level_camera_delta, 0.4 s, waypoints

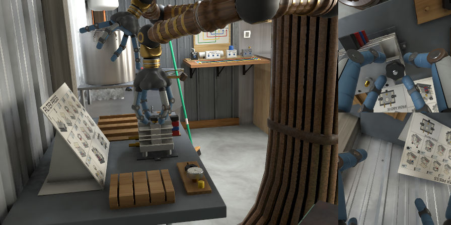R -255 116 1454, -59 77 -24, -14 -39 -91, 150, tips 0 -85 179, 146 0 157, 0 85 179, -146 0 157. L -66 335 1218, 0 100 0, 57 0 -82, 58, tips 0 39 179, 38 0 179, 1 -39 179, -38 0 179. Base. Camera 484, -1 25 97, 100 4 0

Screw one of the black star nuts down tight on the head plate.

R500500500500500500499t500500500i500500500m500500500r499500500 L500500499499413501500t500499500i500500500m500500500r500500500 B500500500
